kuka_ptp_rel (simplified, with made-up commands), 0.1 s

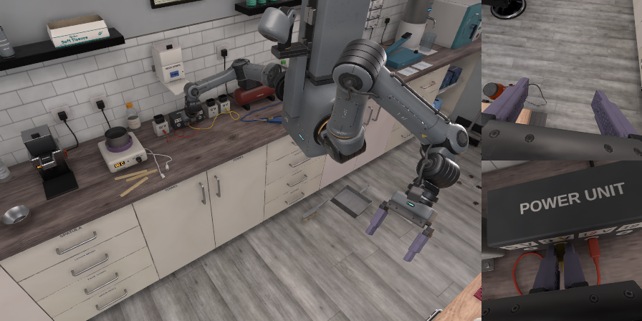R joints 27 75 -39 91 -73 -48 -10, 427 -643 43, 15 -55 -82, -97 -26 -1, 13. L joints 160 12 55 137 78 24 -67, 121 582 387, 62 27 -74, 26 -96 -14, 94. Torso joints 768. Base. Camera 601 893 1047, -23 -72 -65, -95 32 -2

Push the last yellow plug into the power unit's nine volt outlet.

R: GRIP(25.9)
